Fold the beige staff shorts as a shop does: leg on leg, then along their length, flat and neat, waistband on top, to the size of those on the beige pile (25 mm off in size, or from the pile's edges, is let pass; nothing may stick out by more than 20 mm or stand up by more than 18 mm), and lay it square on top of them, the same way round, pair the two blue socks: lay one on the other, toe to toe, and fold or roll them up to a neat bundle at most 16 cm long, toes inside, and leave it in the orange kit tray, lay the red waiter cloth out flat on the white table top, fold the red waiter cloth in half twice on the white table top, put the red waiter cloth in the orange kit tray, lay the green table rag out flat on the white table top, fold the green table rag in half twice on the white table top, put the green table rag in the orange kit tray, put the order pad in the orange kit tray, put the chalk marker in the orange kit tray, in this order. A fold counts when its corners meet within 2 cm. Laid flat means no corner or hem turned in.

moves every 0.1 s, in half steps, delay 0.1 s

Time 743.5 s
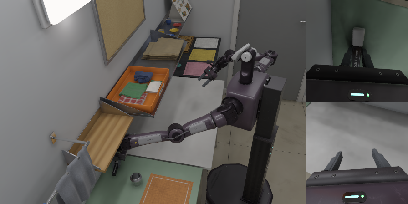C537 R566787682427567485479499598079e691747688 L412832531480597489597518484025e509766528

L504500498500500500497
L504500498500500500497
hold
hold
hold
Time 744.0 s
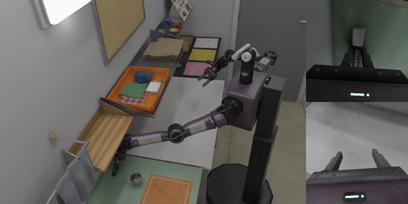C537 R566787682427567485479499598079e691747688 L412832531480597490597518484025e509766528

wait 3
L504496500499500502500
L507490500500500504500
L509482501502500508497
L511476502503500511497
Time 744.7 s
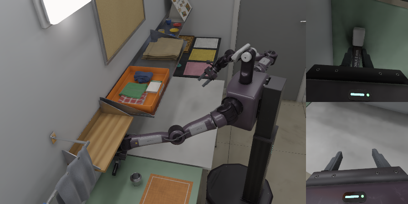C537 R565787682428567485479499598079e691747688 L413830531478597489597520484024e509768527

L515478502502500515497
L519482500503500518500
L522488499505500519497
L522490502505500519500
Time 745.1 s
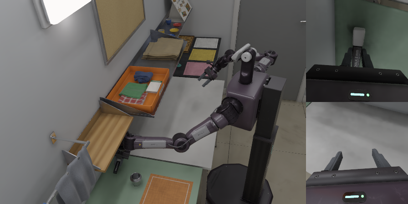C537 R566787682428567485479499598079e691747688 L415826531466594491593533484023e514777520

L522492502503502521500
L522492502503502521500
L524494503505500519500
L524494503505500519500
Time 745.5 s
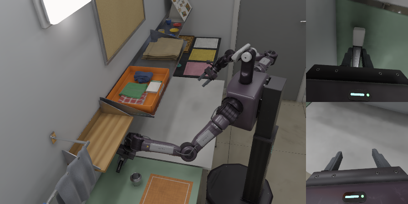C537 R566787682427567485479499598079e691747688 L420825531451587494587547485023e523787512

L521494501503500518500
L518496502502500515500
L515496502503502511500
L511496502502502508500
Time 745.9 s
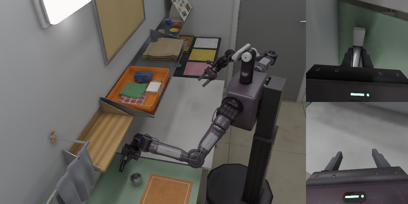C537 R566787682427567485479499598079e691747688 L424824532441580496580558486023e532792503

hold
hold
hold
hold
Le494490494
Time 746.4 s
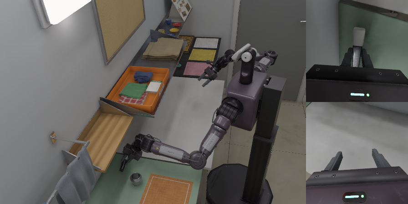C537 R566787682428567485479499598079e691747688 L425824532439579497578560486023e535793501

Le489470479
Le484454469
Le483448466
Le483446471
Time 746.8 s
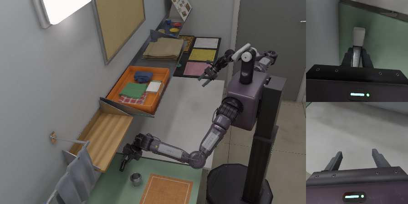C537 R566787682427567485479499598079e691747688 L425824532439579497578560486023e533787496

Le484446476
Le484448481
Le486452484
Le486454489
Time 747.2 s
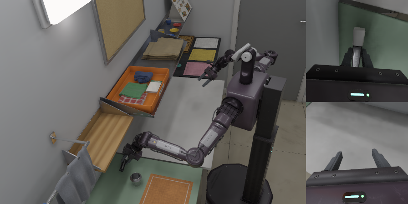C537 R566787682428567485479499598079e691747688 L425824532439579497578560486023e530775490

Le488460493
Le489462495
Le489466498
Le491472499
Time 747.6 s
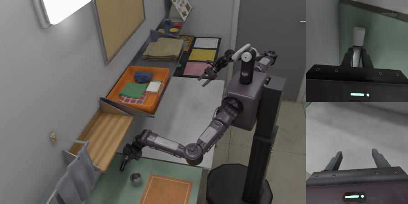C537 R566787682427567485479499598079e691747688 L425824532439579497578560486023e528766487

Le490470501
Le492476502
Le493476500
L503500499e491480506
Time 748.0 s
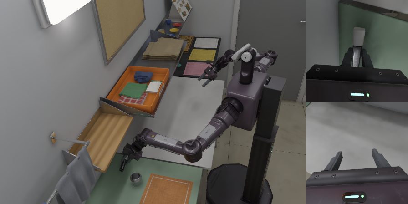C537 R566787682428567485479499598079e691747688 L425824532439579497578560486023e526759487

Le493480503
hold
Le493482503
hold
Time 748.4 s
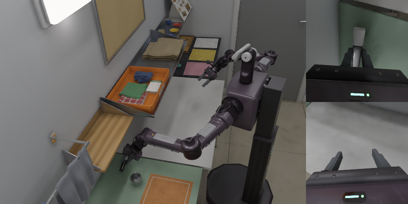C537 R566787681428567485479499598079e691747688 L425824532439579497578561486023e525755487

Le492482505
Le491478506
hold
Le491482506
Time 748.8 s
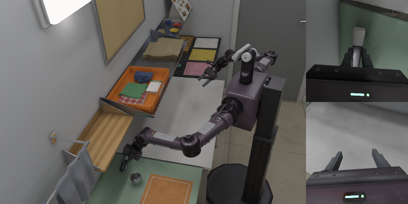C537 R566787682428567485479499598079e691747688 L425824532438579497578561486023e524750487

hold
hold
hold
hold
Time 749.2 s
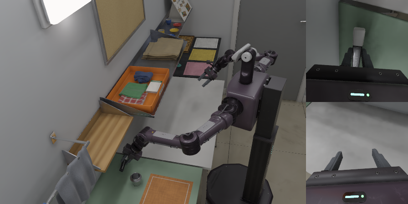C537 R566787682427567485479499598079e691747688 L425824532439579497578560486023e523748488

L507492500501500503500
L513484498501500506500
L519470495502502508500
L526460495502504513500
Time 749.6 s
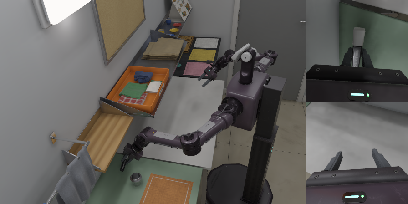C537 R565787682428567485479499598079e691747688 L426823532437578497577562486023e525747486

L535454493504506517500
L539450491504506517500
L542450486503506514500
L543452487502504508500
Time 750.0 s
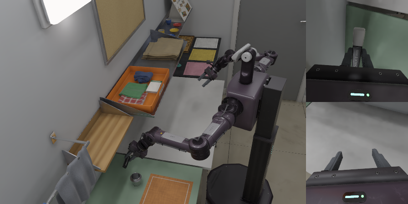C537 R566787681427567485479499598079e691747688 L433813530429570501569570485023e535746477

L544454485501504506500
L544456482501504503500
L547460477500504500500e549504474
L546458475500504500500e551510478
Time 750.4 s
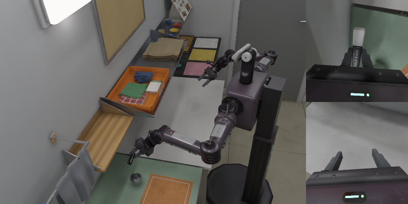C537 R566787682427567485479499598079e691747688 L442803527426567505566574483023e547746470

L547460473500504500500
L548464471500504500500
L544468471501504503500
L539474475
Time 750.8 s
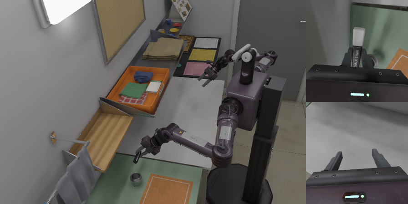C537 R566787681428567485479499598079e691747688 L452795521426567507565574481023e559747465

L528482482500502500500
L516488489
L508494495
hold
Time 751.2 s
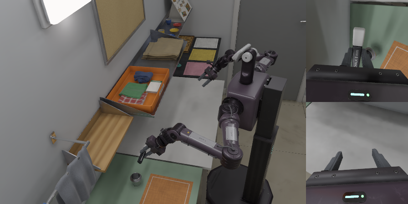C537 R566787682427567485479499598079e691747688 L459791517425566508564574480023e568748463

hold
hold
R503494499 L503494499
R503486499e499486502 L503486499e497494501
R503478499e499476502 L503478499e499482502
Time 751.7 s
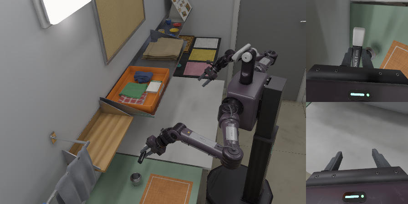C537 R566786682428567485479499598079e691747688 L459790516426566508564574480023e568748463

R503472499e499468502 L501470498e500470500
R502464501e499462502 L501464498e497464501
R502456501e499460502 L502456501e497462501
R503450499e496460502 L502450501e497458501
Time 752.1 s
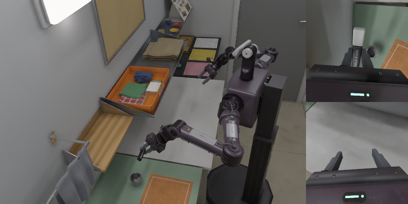C537 R566780682427567485479499598079e691740688 L459784516425566508564574481023e568742463

R501446498e496456502 L502444501e497454501
R501452498e499454502 L503448499e497454501
R503456499e499458502 L503456499e497458501
R503462499e499462502 L503462499e500462500
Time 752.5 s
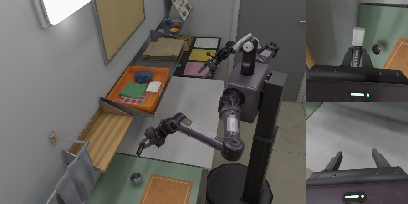C537 R565769682427567485479499598079e691731688 L459773516425566508564574480023e568732463

R503460499e499460502 L503460499e500460500
R503454499e499456502 L503454499e498456499
R503458499e499458502 L503456499e497458501
R503462499e499462502 L503460499e497462501
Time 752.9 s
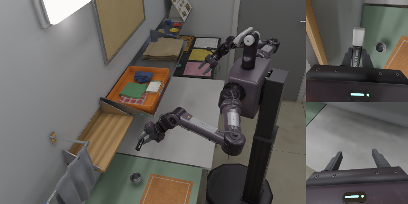C537 R566760681427567485479499598079e691722688 L459764516425566508564574480023e568723463

R502464501e499464502 L501464498e499464502
R502462501e499462502 L502460501e497462501
R502460501e499458502 L502458501e498460499
R503458499e499456502 L503458499e500458500
